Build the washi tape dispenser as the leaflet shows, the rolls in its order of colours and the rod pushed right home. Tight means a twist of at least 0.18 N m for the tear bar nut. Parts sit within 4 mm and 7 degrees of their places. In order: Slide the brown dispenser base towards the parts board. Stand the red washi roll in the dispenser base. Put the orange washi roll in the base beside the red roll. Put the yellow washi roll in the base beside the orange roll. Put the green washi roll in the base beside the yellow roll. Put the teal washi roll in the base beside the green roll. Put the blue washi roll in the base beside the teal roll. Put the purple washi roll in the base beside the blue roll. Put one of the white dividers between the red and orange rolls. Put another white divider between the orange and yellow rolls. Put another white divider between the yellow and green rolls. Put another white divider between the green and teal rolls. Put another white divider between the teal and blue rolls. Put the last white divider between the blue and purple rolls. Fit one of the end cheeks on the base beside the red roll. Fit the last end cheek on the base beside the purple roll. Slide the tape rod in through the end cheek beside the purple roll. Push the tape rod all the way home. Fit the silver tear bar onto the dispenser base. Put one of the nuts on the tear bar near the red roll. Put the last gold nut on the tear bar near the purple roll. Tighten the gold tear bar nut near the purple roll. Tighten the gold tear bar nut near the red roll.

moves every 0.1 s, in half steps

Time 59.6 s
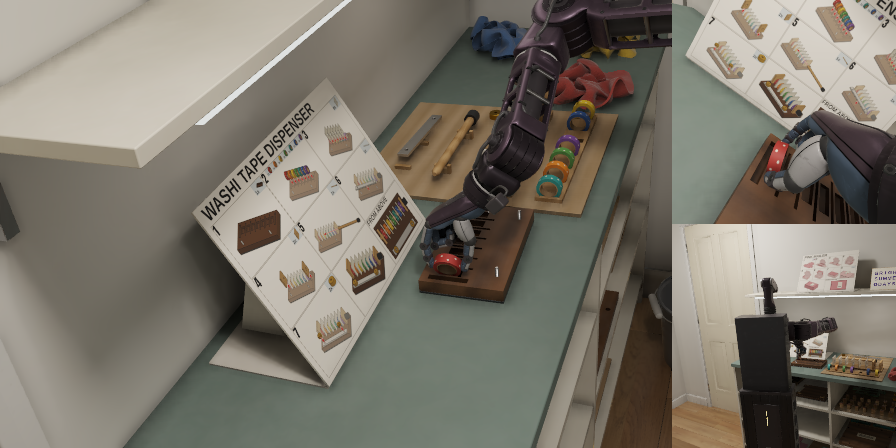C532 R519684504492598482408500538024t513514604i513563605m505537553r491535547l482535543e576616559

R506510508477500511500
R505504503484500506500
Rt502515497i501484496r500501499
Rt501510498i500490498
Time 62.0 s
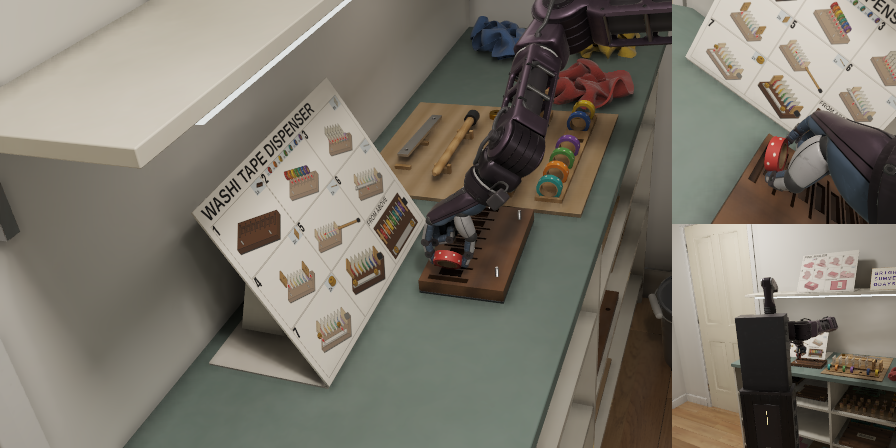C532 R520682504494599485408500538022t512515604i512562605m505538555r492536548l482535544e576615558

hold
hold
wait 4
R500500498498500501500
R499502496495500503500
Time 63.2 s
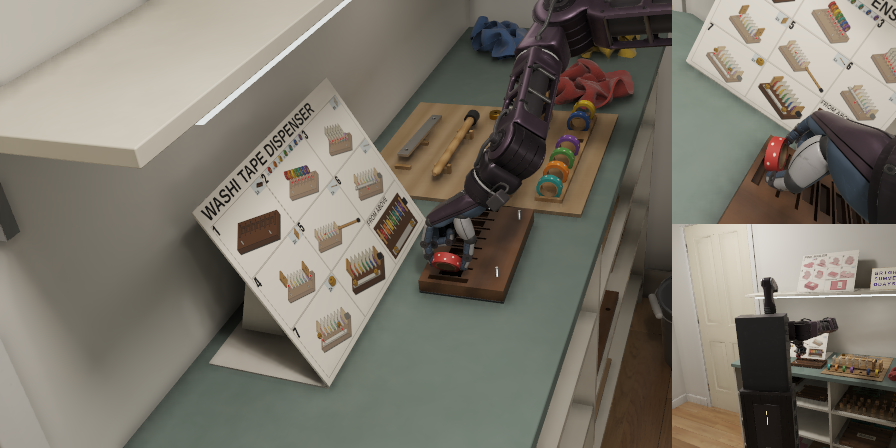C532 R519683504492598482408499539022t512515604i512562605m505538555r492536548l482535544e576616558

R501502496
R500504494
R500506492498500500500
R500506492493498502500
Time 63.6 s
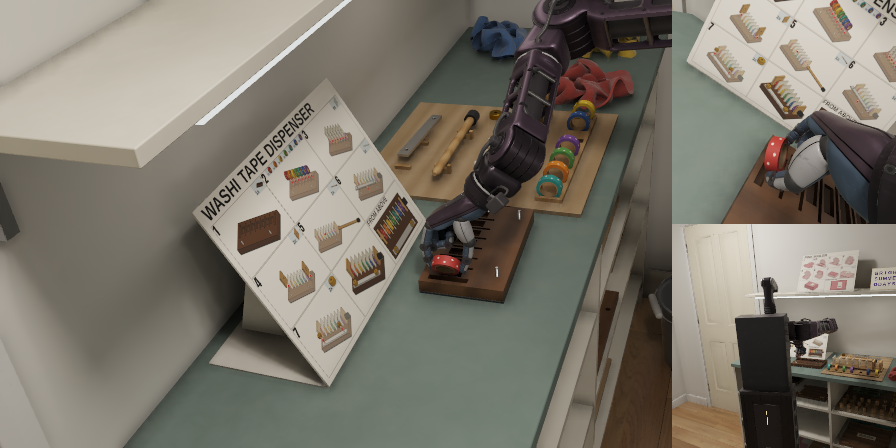C532 R519684503491598481408500539022t512515604i512562605m505538555r492536548l482535544e576617558

R502506499484498506500
R505506505477500511500
R506506510474500512500e530520537
R506506508477500511500t501504500r500500501l501500501e527516532
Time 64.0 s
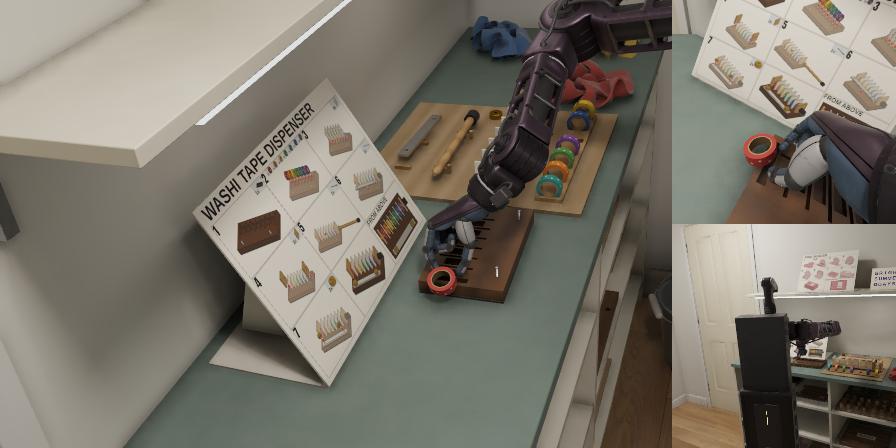C532 R519685503485593467408499539013t512521603i513556604m505538555r492536548l482535544e581621563

R503504503486500507500t500496501i499505501m500500506r500499505l500498504
Rm500499504
R500498498l500499503
Rt500495500m500500502r500500502
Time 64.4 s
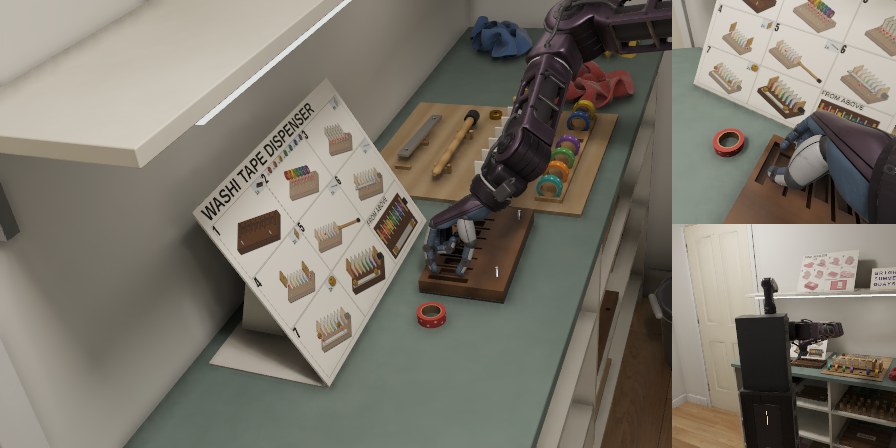C532 R519686504483590461408499539016t513520604i512561605m505537559r492535553l482533547e583622566

Rt500495501r500500502l501500501
Rt500495500i500502500m500500502l500500501
R500490494t500485500i500514500m500500502l500500501
R497478489t500481499i500515500r500499501l500500501
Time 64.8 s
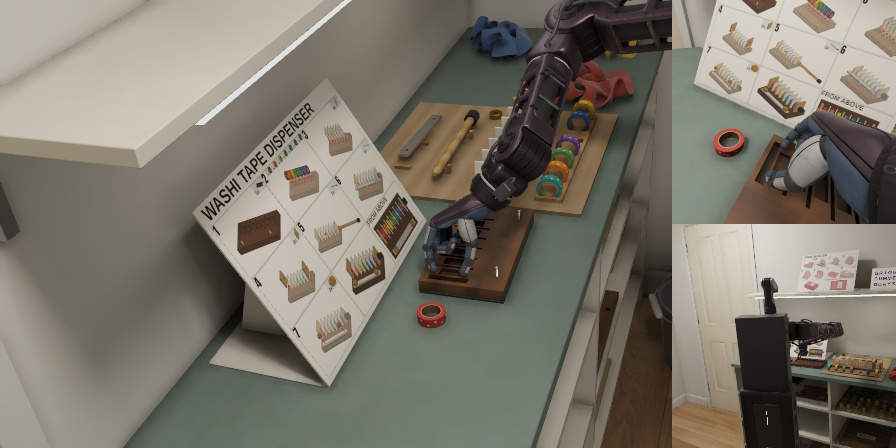C532 R519685504483590461408499539026t513512605i512565605m505537561r492535555l482533549e582622566

R497478487508494502500t500488500
R497486487517484504500t500496500m500500501l501500501
R496492484529474507500
R494496482537468508500
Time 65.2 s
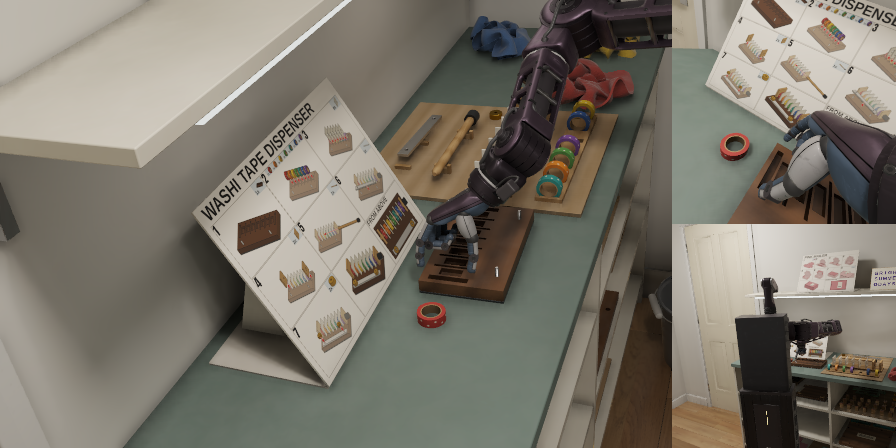C532 R518682501484594470404492528044t513501604i512577605m505537562r492534555l482533550e580619563

R493496478541464509500t500501500e473468468
R494498476541462509500
R492498473541462510500
R493498471541464510500
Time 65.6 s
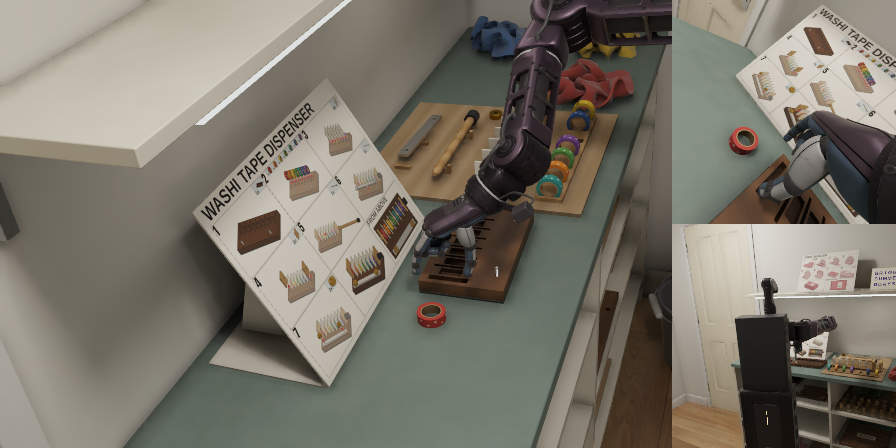C532 R516682497482598495402482497043t513501604i512577605m505537562r492534555l482533550e574613556

R493498471541464509500
R492498473541464509500e477474453
R494500474539464508500e479474453
R494500474539464510500
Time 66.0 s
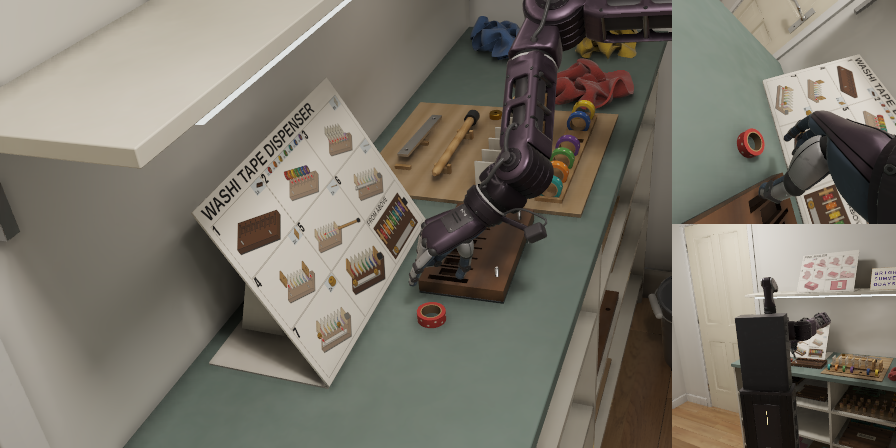C532 R514681493473594519408481464043t513501604i512577605m505537562r492534555l482533550e569608546

R496500474541464510500e487492464
R494498474541464510500e490496468
R494500474539466508500e490506473
R496502476539466508500
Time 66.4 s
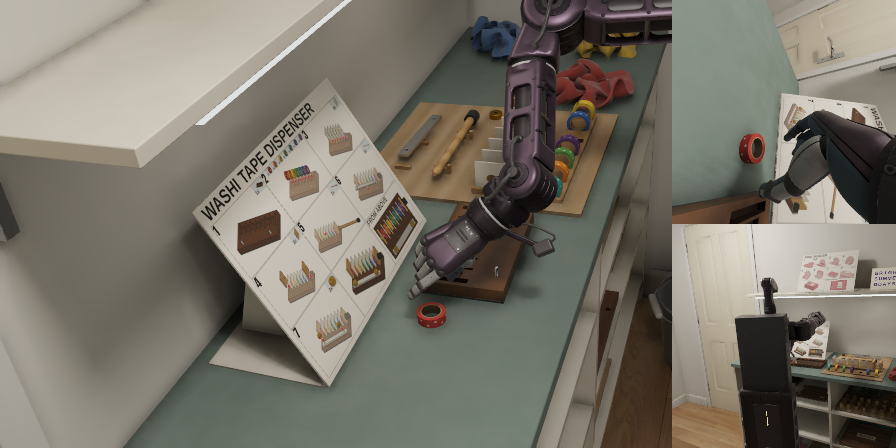C532 R512681488459583537423491437043t513501604i512577605m505537562r492534555l482533550e567607539

R497502481531472508500
R497500487519482505500
R500500492510490502500
R503498497504496501500
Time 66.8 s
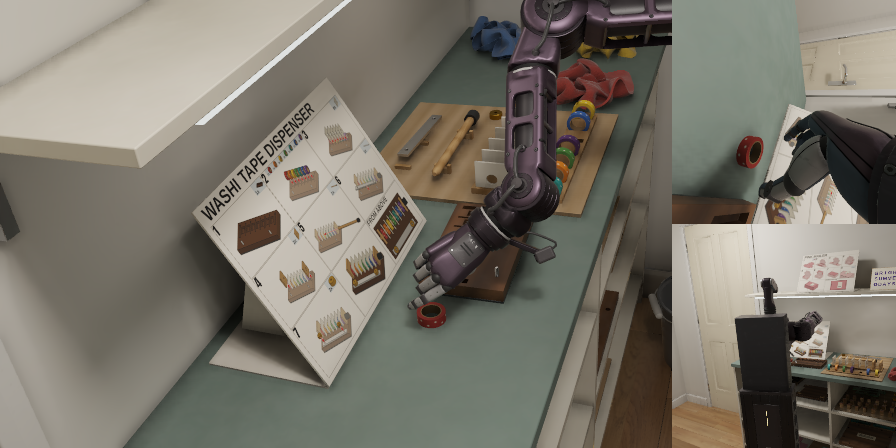C532 R511681485450575544434500425043t513501604i512577605m505537562r492534555l482533550e566606534

hold
hold
hold
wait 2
R500508498t500512500i500488500
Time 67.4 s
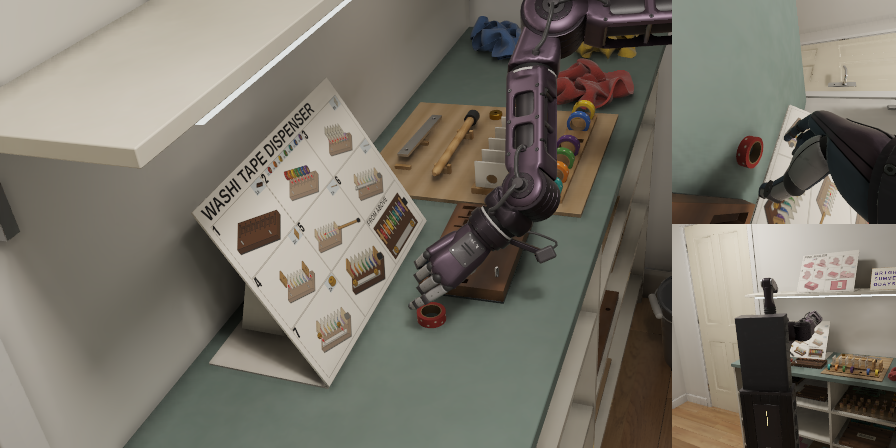C532 R511681485450574544434500425042t513502604i512576605m505537562r492534555l482533550e566606534

R501520496
R501534496t500511500i500489500e513588530
R499542496t500507500e517600531
R499540506t500502500i500496500e513564514
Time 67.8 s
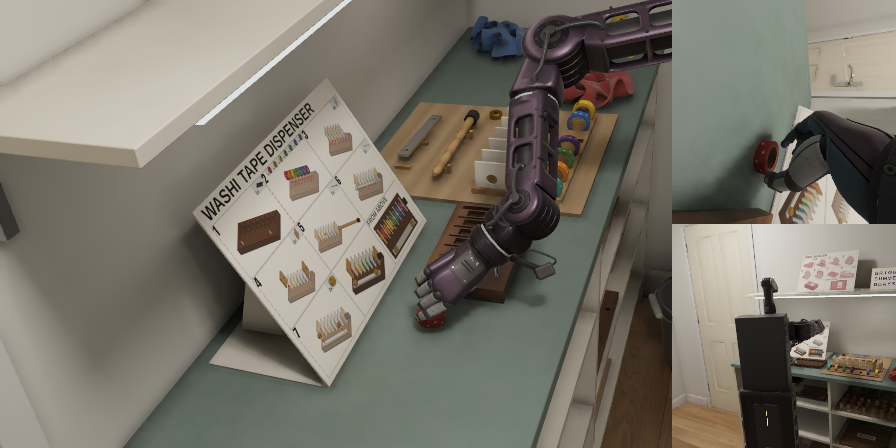C532 R511689485450575544434500425023t512515605i512564605m505537562r492534555l482533550e568619538

R500526498t500501500e506534500
R501516496i501497500e504522499
Rt501508499i501491499m500500498r500500499l500500499
Rt501509499m500500497r500500497l500500498
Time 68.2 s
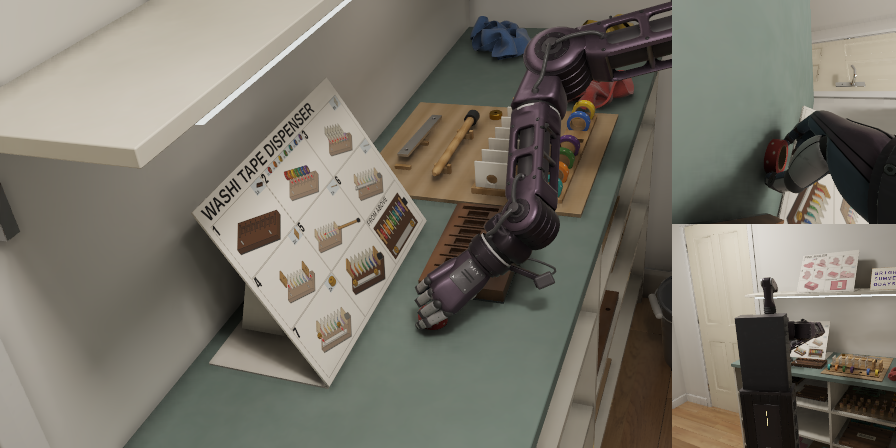C532 R510692485450575544434500425024t512514605i513563606m505537561r492534555l482533549e569624538

Rt501508499
Rm500500497l500500498
R502498499r500500498l500500498
R502494499m500500497r500500498
